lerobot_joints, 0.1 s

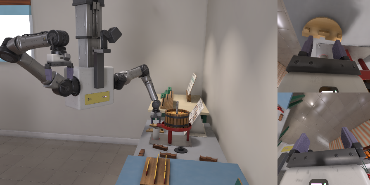R joints -1 126 19 102 129 -97 21, 381 -441 616, 0 0 -100, 0 -100 0, 94. L joints 51 110 -120 97 104 -23 94, 55 683 85, 0 0 -100, 87 50 0, 58. Torso joints 385. Base. Camera 1415 -1019 749, -67 72 -18, 73 68 2
{"right_j1.pos": -0.8, "right_j2.pos": 125.7, "right_j3.pos": 18.9, "right_j4.pos": 102.2, "right_j5.pos": 128.8, "right_j6.pos": -97.0, "right_j7.pos": 21.0, "right_grip.pos": 100, "left_j1.pos": 51.3, "left_j2.pos": 110.0, "left_j3.pos": -120.4, "left_j4.pos": 97.2, "left_j5.pos": 104.2, "left_j6.pos": -23.1, "left_j7.pos": 93.7, "left_grip.pos": 62, "t1.pos": 385.4, "forward.pos": 0.0, "left.pos": 0.0, "turn_left.pos": 0.0}

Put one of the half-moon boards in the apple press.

{"right_j1.pos": -0.8, "right_j2.pos": 125.7, "right_j3.pos": 18.9, "right_j4.pos": 102.1, "right_j5.pos": 128.8, "right_j6.pos": -97.0, "right_j7.pos": 20.9, "right_grip.pos": 100, "left_j1.pos": 52.2, "left_j2.pos": 108.7, "left_j3.pos": -122.3, "left_j4.pos": 95.7, "left_j5.pos": 105.7, "left_j6.pos": -22.1, "left_j7.pos": 92.4, "left_grip.pos": 62, "t1.pos": 385.3, "forward.pos": -0.1, "left.pos": 0.1, "turn_left.pos": 0.0}
